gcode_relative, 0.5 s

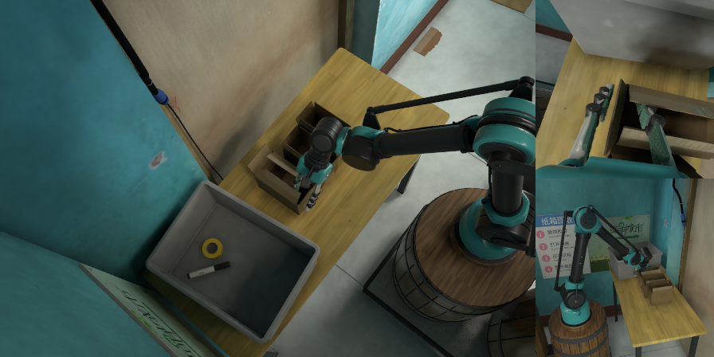R 681 235 106, -2 52 -86, 100 5 0, 42. Camera 345 534 1537, 30 -19 -93, -76 -64 -11

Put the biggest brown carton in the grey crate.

G91 G1 X-0.1 Y-0.8 Z0.1 A0.0 B0.0 C0.0 S0.0
